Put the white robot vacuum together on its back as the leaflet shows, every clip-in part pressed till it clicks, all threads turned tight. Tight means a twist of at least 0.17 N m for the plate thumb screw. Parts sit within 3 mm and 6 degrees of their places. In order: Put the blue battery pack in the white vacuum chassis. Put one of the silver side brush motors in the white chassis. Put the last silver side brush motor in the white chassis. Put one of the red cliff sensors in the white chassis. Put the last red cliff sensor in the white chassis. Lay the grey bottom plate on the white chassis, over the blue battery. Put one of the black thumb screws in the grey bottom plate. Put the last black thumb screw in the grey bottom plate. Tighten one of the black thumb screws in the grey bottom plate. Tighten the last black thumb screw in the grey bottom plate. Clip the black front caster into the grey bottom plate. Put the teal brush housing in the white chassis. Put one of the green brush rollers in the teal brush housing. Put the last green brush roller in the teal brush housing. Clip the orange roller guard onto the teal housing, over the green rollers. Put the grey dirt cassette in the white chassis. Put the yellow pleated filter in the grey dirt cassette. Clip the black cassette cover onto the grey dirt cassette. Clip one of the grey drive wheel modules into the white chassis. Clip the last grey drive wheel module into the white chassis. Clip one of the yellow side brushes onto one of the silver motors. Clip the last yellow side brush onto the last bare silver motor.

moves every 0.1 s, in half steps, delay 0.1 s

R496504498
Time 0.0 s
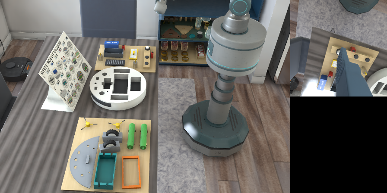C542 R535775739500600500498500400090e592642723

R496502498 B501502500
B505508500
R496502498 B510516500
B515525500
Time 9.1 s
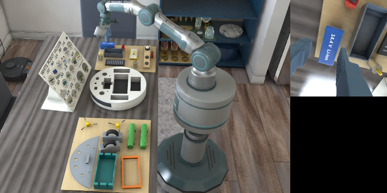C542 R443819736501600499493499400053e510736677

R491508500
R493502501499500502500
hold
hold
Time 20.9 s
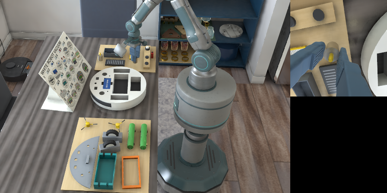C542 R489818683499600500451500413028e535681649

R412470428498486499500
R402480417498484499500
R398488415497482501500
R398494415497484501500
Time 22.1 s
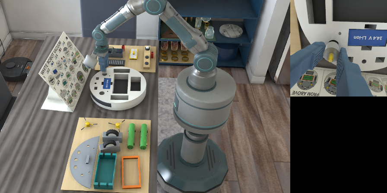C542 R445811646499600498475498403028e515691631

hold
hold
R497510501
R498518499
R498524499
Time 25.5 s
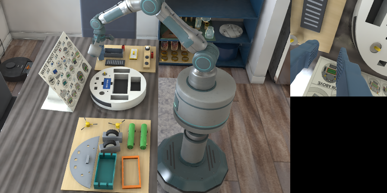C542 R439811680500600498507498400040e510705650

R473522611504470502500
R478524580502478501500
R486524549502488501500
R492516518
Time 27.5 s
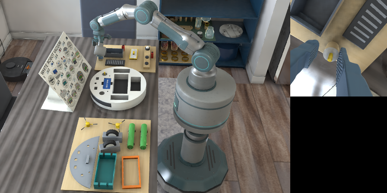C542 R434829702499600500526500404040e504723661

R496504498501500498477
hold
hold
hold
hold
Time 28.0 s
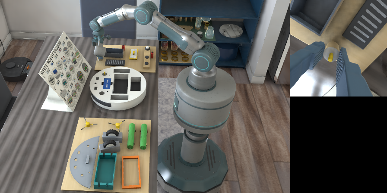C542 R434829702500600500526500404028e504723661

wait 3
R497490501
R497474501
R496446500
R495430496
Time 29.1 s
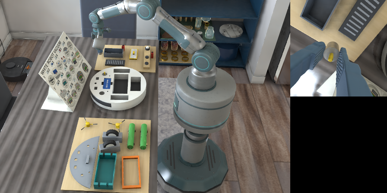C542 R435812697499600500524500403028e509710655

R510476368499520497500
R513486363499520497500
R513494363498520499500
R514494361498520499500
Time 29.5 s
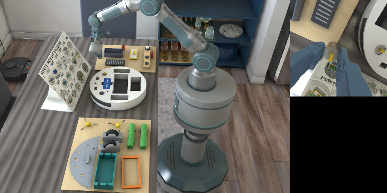C542 R438807671500600501510501400028e512698640

R512492360496520498500
R512494360496520498500
R511496362498520499500
R511496362498520499500
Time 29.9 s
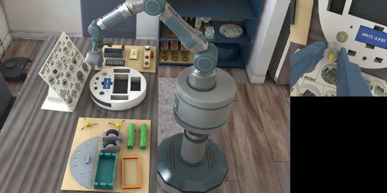C542 R440806646500600500497500400028e514692630

R512498360498520499500
R513502363497520501500
R510514373497518501500
R509526390497516501500
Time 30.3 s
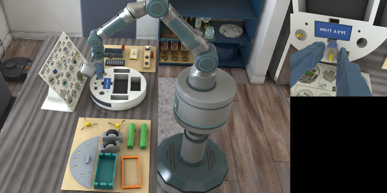C542 R443805618500600500483500401028e517688617

R504536425498512499500
R501536461
R497524488
hold
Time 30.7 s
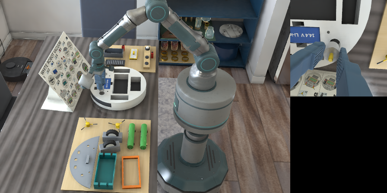C542 R445810602500600499474499403028e515690609

hold
hold
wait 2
R497504501
R497504503
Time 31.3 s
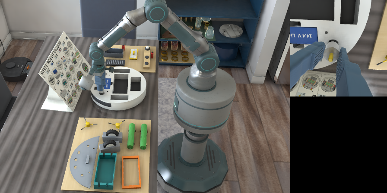C542 R445811601500600499475499403028e515690609

hold
hold
hold
R498508499
R498516499
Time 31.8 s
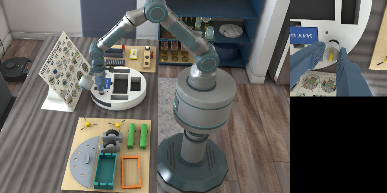C542 R445812602500600499475499403028e515690609

R498522499
R496524500
R496530500
R497534501
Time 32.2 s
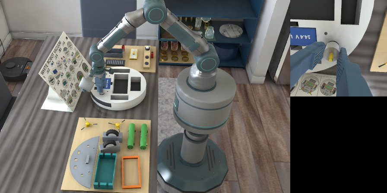C542 R445815601500600499475499403028e513692609

R498532499
R497522501
R497512501
R497506501
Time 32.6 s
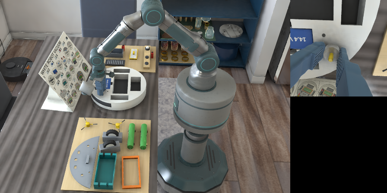C542 R445820601500600499475499403028e511694608

hold
hold
R496502500500500500510
R496502498500500500507
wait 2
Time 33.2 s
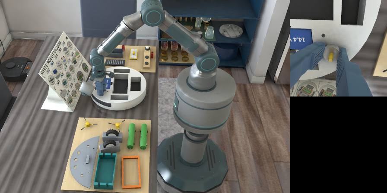C542 R445821601500600499475499403028e511694608

hold
hold
hold
hold
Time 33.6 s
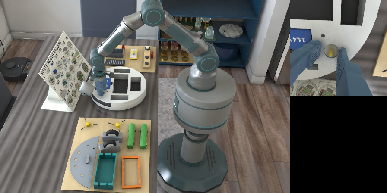C542 R445821601500600499475499403035e511694608

R496504500
hold
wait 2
R497486501
R498468504
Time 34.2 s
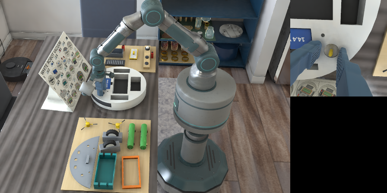C542 R445821601500600499475499403035e511694608

R508454517
R523454537
R543464568500498500500
R561478597501496498500
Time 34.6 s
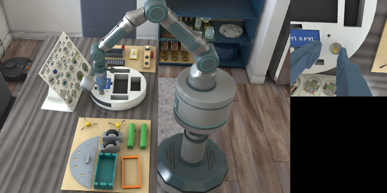C542 R447813604499600499475499403035e516689610

R573494613501496498500
R575502618501496498500
R577508619501496498500
R576510617501496498500
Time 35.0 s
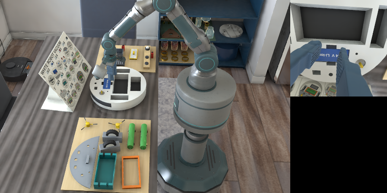C542 R463810628499600498478498403035e527680623

R576510617503496499500
R576510617503496499500
R576508617503496499500
R576510617503496499500
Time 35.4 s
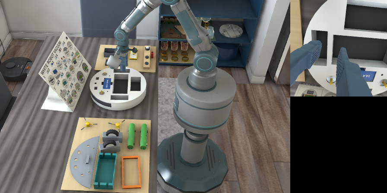C542 R479811652499600498481498402035e535676634

R575510618503496499500
R575510618503496497500
R576508617503496497500
R576508617503496497500
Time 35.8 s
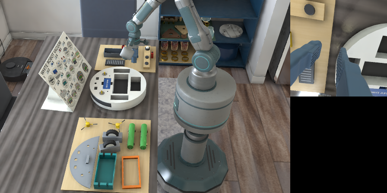C542 R495812675499600499484499401035e542676645

R576510617503496499500
R576514617501496498500
R573520613503496499500
R565524603503496497500
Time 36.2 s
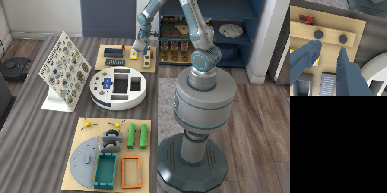C542 R511814699499600498487498401035e549678657

R546530572
R526530543
R509522518
hold
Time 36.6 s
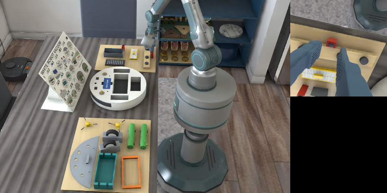C542 R520819712499600499488499401035e550681665

hold
hold
hold
R498504499500498500500
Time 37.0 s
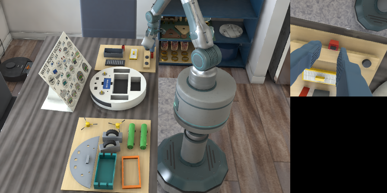C542 R520820712500600500488500401035e550681665

hold
R499502497500500500500
hold
hold
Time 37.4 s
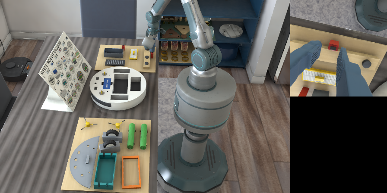C542 R520820712499600500489500401035e550681665

hold
R498514499500496500500
R499526497500492500500
R499540497
R498544499
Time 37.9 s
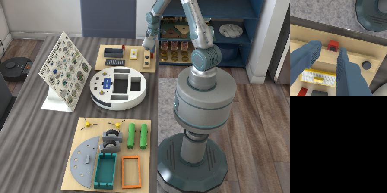C542 R520823712499600500492500400035e549683667

R499540502
R498526504
R498512504
R497504501
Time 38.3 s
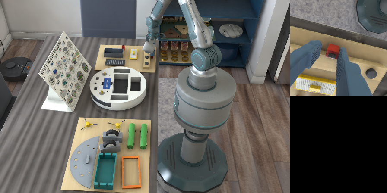C542 R520829712500600500492500400035e547686670

hold
R496502498501500498477
hold
hold
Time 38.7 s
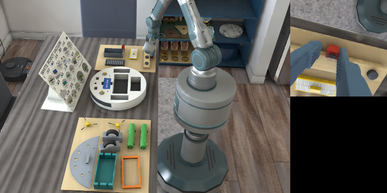C542 R520829713500600500492500400035e547687670

hold
hold
hold
hold
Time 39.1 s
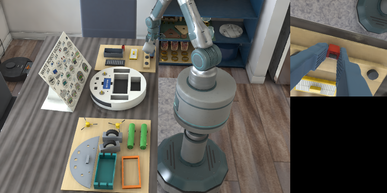C542 R520829713500600500492500400022e547687670

hold
R498490499
R498474499
R499452497
R494440493
R478438481500498500500
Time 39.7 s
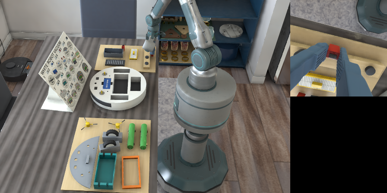C542 R520823713500600500492500400022e550682665

R458446463
R433460440
R413472422498498499500
R402484411
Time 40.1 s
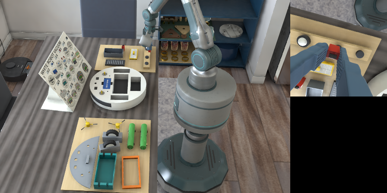C542 R511812704500600501493501400022e548678656

R400490407499496502500
R400494407499496502500
R399496409
R399498409497498501500
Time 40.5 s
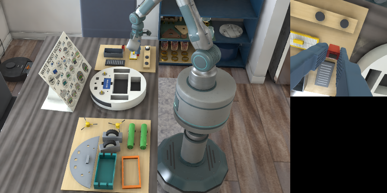C542 R494809688500600501495501400022e541678648

R397496408
R398496407499496502500
R398496407
R397496408
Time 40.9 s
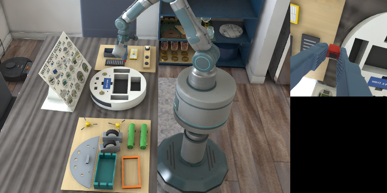C542 R474808670500600501496501400022e532680640

R397496408498498499500
R397500408498496499500
R399502409
R403510415499498502500
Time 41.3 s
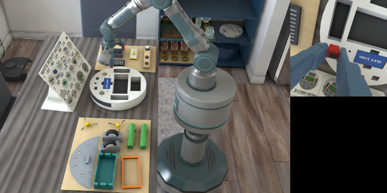C542 R454807652501600501498501400022e521686632

R412518424499498502500
R438528447499498502500
R463530470499498502500
R485522489
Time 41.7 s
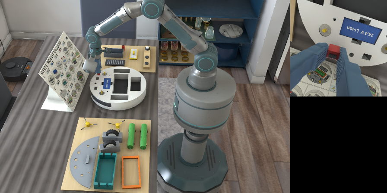C542 R437810636501600501500501400022e510696625

hold
hold
hold
hold
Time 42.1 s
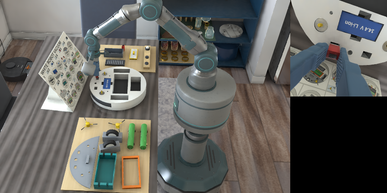C542 R436812635500600501500501400022e510696625

hold
R496510500
R496518500499500502500
R496524500
R498524499
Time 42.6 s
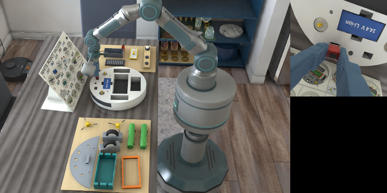C542 R436814635500600500500500400022e509697625

R496528498
R496532498
R496530500
R496524500
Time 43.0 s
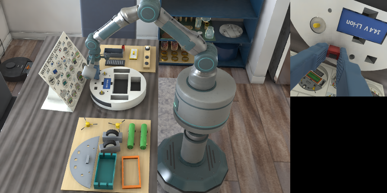C542 R436819635499600500500500400022e507699625

hold
hold
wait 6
R495504497500500500510
R495502497500500500507
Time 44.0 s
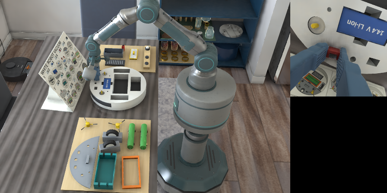C542 R436821635500600500500500400022e506700626

hold
hold
R498504499
hold
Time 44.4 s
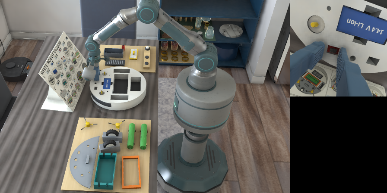C542 R435821635500600500500500400029e506700625

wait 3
R497488501
R499474506500504500497
R505462531500516500500
R516464560500532500500
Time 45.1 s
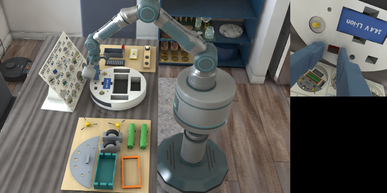C542 R436818635499600500499500400027e508699625

R524472595500548500500
R532486616500560500500
R537498629499566497500
R537504629501566498500
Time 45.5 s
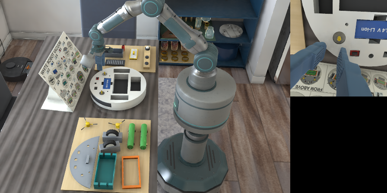C542 R441812652499600500470500405026e512695634

R537506629501566498500
R538506628502566501500
R537506629502568501500
R537508629503566499500
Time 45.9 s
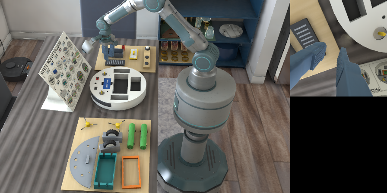C542 R449812679500600499430499429026e516696647

R537508629501566498500
R537508629501566498500
R537508629503566499500
R535512629503566499500
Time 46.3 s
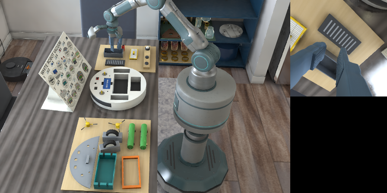C542 R458813705500600499405499469026e520700660

R534516622502562501500
R530524611502556501500
R521528578503540499500
R509530546503524499500
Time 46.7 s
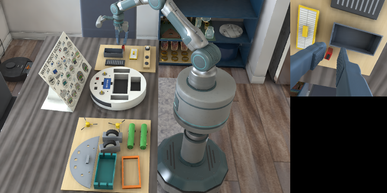C542 R466817732499600499401499516026e523710676

R501520516
hold
hold
hold
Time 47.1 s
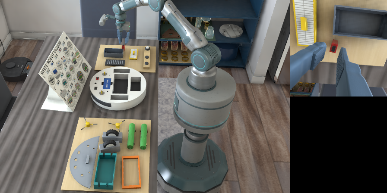C542 R467820736499600499403500523026e523712677

hold
R497514501500498500500
R500526500501496498500
R500542500501496498500
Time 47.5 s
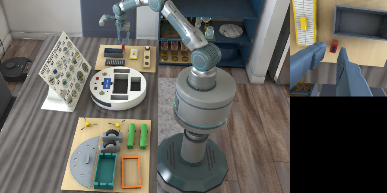C542 R468822736500600500402500522026e523713677

R498548499
R500542500
R501528498
R501512498
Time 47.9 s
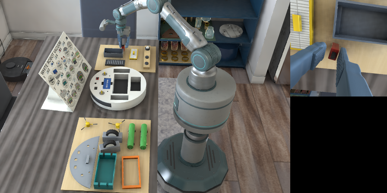C542 R468829736500600500402500521026e522716679

hold
hold
R497502501500500500473
hold
hold
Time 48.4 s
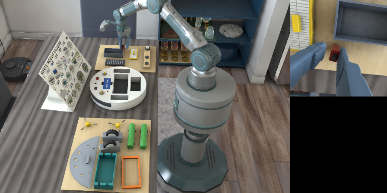C542 R468830735500600500402500521026e522717679

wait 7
R498502499
hold
hold
hold
